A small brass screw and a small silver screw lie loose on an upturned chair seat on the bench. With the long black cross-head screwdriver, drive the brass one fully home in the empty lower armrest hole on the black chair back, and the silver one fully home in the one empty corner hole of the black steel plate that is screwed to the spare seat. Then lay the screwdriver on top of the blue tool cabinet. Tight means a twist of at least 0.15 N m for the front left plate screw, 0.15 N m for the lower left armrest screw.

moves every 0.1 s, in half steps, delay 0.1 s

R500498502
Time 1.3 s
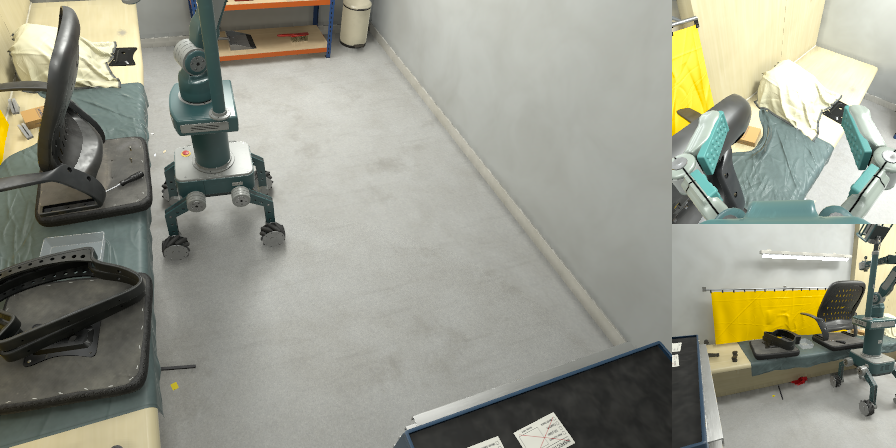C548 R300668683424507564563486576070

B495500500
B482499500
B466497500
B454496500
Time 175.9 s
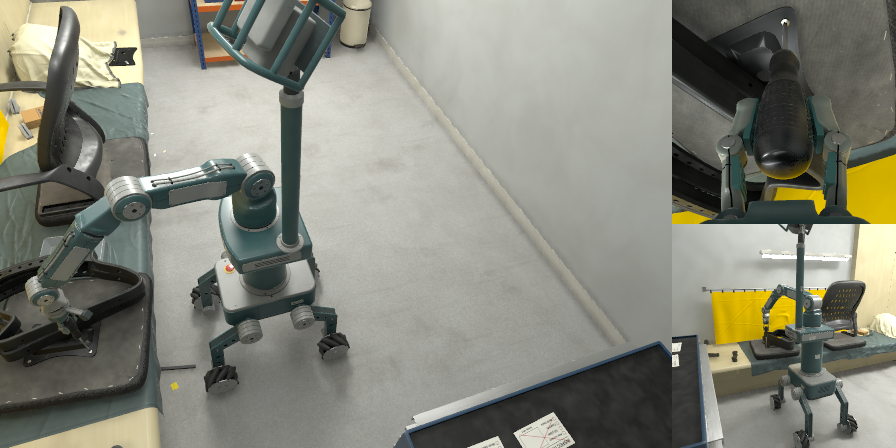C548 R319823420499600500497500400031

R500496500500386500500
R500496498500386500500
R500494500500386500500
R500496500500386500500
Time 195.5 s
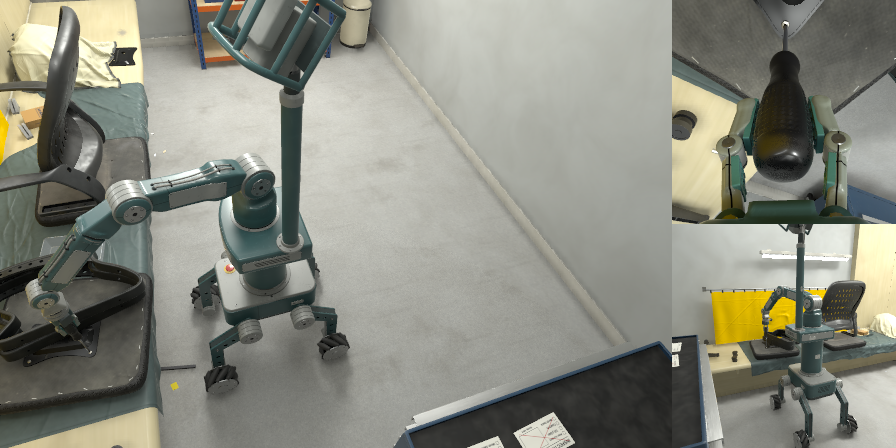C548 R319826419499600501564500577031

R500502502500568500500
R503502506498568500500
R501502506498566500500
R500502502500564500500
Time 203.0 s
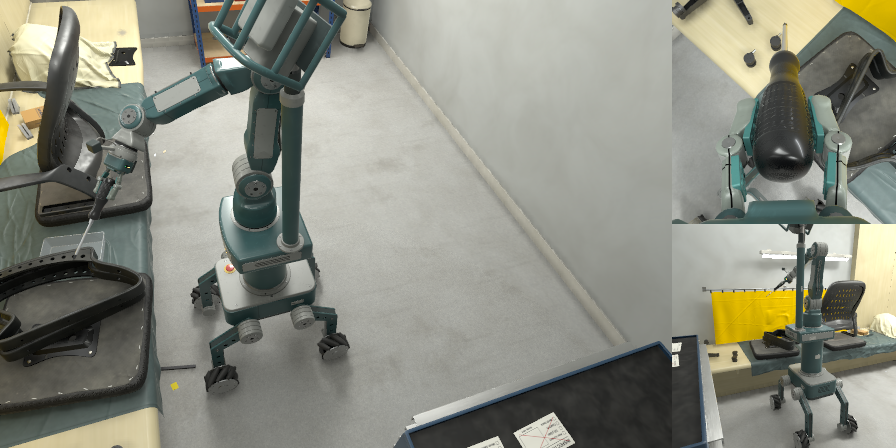C548 R369708454464561429411500545031

B499508511
B498517522
B496526533
B495534544
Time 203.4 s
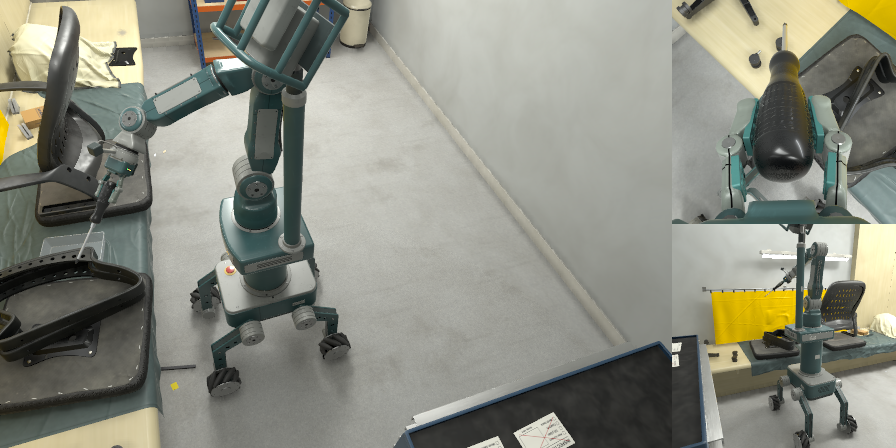C548 R371708449467560428409500542031

B493541553
B492547561
B491551568
B490554574
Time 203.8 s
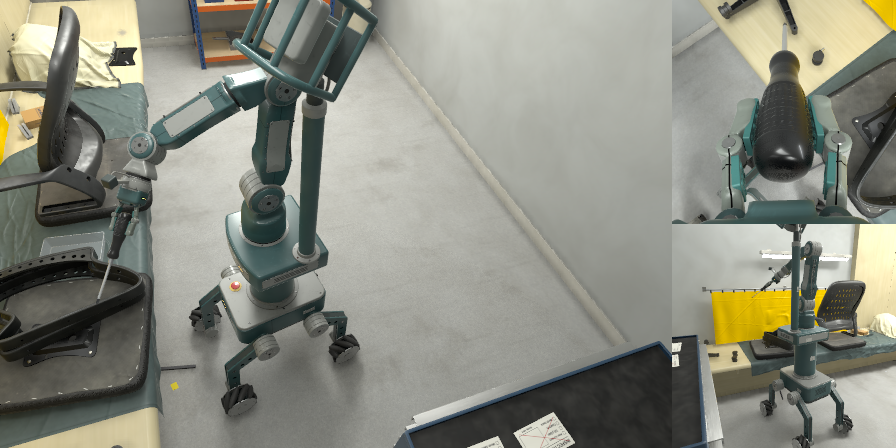C548 R391708420478560423404500528031

B489556577
B488558579
B489557577
B489555575
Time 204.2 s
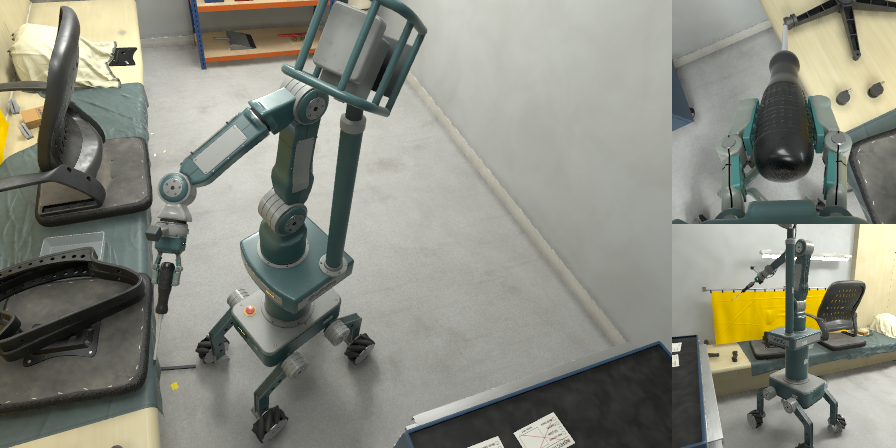C548 R426708386496561421400500505031

B490552571
R501498504498500500500 B491548565
B493543558
B494536549
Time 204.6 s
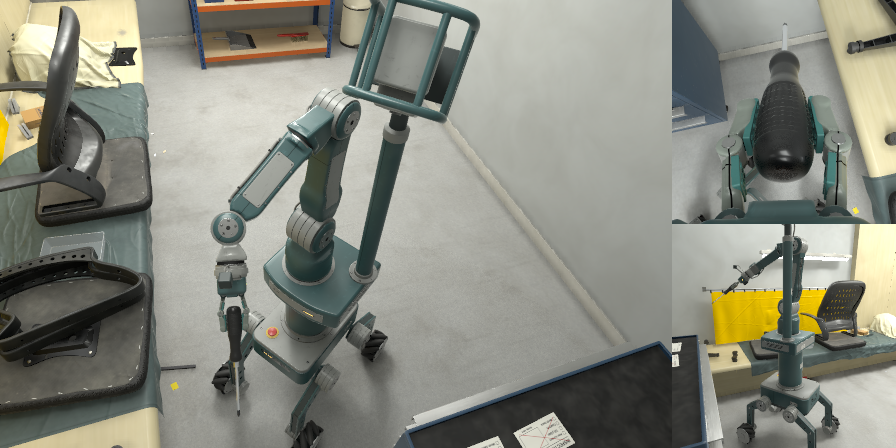C548 R467708361513560421401500484031

B495529540
B497521529
B499513517
B500506507
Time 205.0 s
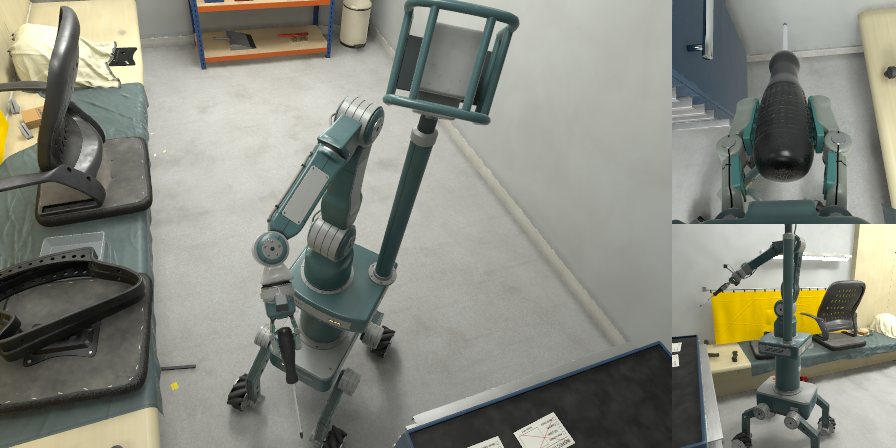C548 R492708352522560423404499472031

B499505508
B498512517
B497523530
B496532541
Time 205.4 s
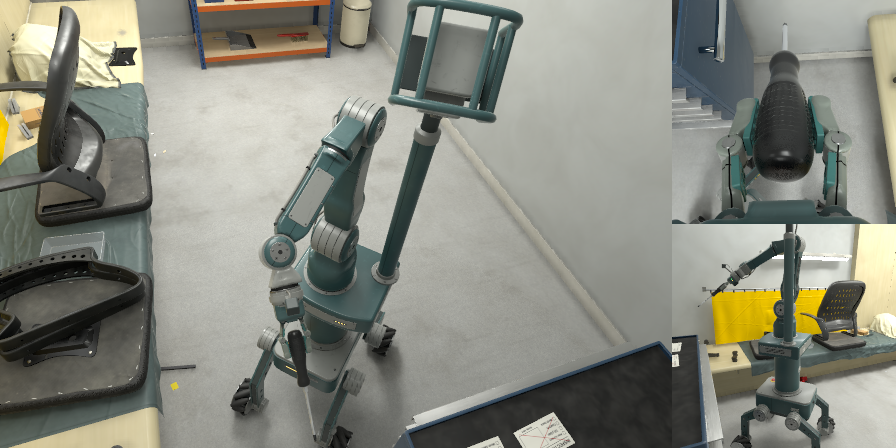C548 R499708350526560424406500467031

B494539551
B493544559
B492548566
B490552572
